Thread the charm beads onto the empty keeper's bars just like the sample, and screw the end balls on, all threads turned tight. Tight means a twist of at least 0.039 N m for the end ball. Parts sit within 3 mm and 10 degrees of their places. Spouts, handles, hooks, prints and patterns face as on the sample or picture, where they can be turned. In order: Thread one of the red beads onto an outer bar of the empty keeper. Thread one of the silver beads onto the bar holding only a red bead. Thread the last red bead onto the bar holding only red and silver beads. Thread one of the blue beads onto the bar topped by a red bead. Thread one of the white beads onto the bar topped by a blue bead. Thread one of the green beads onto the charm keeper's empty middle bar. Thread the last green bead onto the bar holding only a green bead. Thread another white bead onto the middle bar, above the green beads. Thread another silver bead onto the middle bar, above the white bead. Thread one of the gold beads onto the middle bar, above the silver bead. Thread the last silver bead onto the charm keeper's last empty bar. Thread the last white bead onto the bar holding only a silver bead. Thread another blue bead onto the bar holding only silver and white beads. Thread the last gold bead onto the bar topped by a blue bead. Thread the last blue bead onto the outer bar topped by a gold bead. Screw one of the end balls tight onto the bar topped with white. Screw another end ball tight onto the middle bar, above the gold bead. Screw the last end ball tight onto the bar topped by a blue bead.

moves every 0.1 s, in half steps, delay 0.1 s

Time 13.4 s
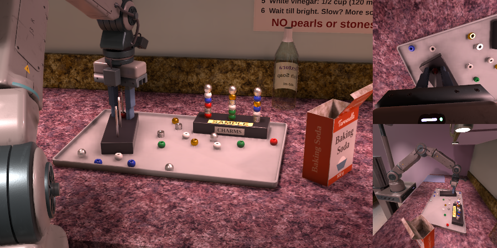C523 R456616537500600500591500458029e432520461

R500472500
R500450500
R502434499
R502436503
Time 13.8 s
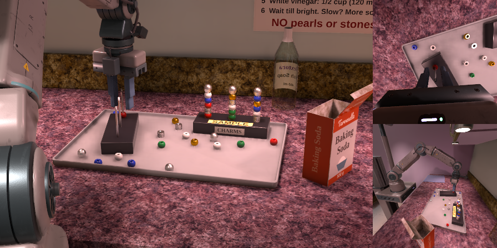C523 R456608537500600500591500458029e433518459

R505456513500496500500
R513498529500490500500
R519538543500482500500
R519562547498478501500
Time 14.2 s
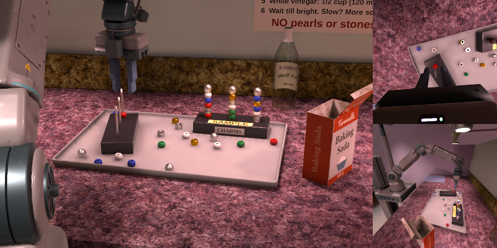C523 R458602542500600500593500463029e434518459

R518566541500476500500
R512552528502484499500
R505532516
R503514505500498500500
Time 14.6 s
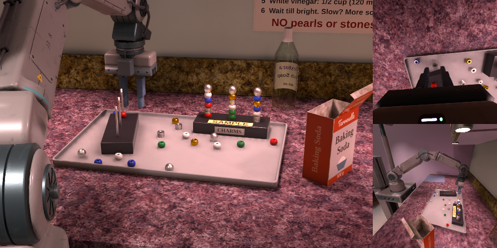C523 R461615549500600500597500476029e439530467

hold
hold
hold
R499514498
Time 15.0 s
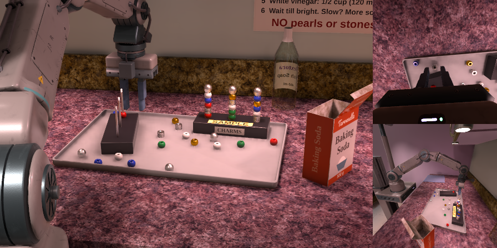C523 R461616550500600500597500477029e439532468

R499528498e491510505
R499530498
R500524500
R500516500
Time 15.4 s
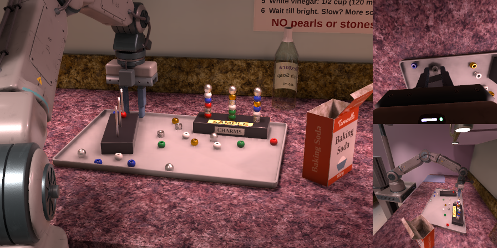C523 R461621549500600500597500477029e438533469

R500510500
hold
hold
R500500500500500500482
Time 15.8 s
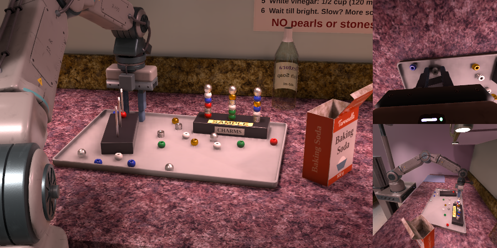C523 R461623549500600500597500477029e438534470

hold
hold
hold
R500496500
R500484500500500500495
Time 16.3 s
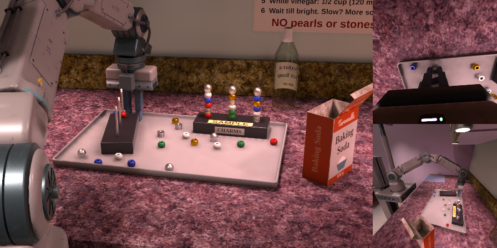C523 R461623549500600500597500477014e438534470

R502466499
R501438497
R499412494
R495396491
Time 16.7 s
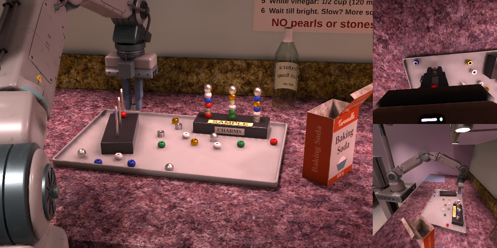C523 R461613549500600500597500477014e439531468

R493392485
R493392481
R491392477
R489394474
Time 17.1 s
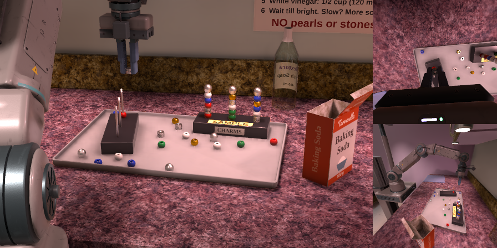C523 R459589546500600500597500477014e438521462

R487400471
R488422468
R489456469
R492514479e484484481
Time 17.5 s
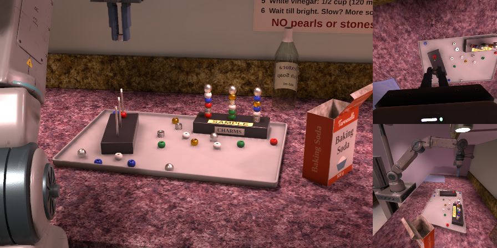C523 R457571539500600500597500477014e437512454

R493552488e483496494
R496588493
R501598502
R501576502
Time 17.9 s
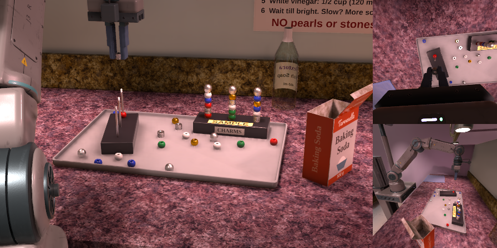C523 R456584537500600500597500477014e435511452

R499544498
R500520500
hold
hold
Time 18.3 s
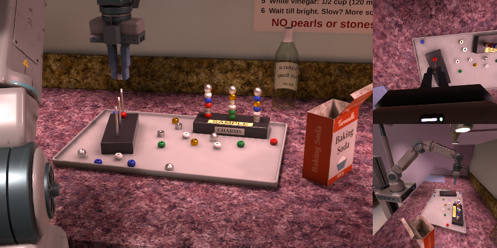C523 R456593537500600500597500477014e434513454

hold
R500512500
R500522500
R500526500
R500522500
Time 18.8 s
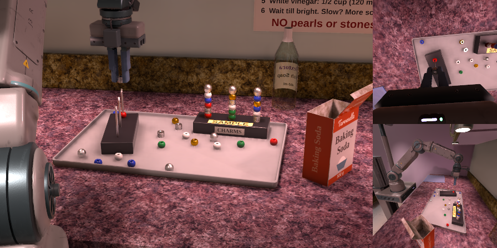C523 R456595537500600500597500477014e434514455

R502520499
R500518500
R500524500
R500532500
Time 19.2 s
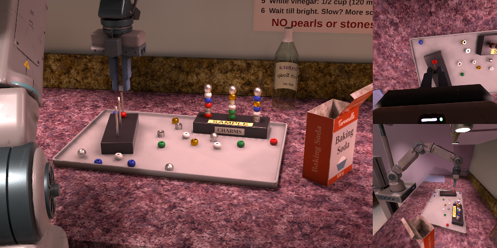C523 R456600537500600500597500477014e434515456

R500538500
R500538500
R500536500
R500534500
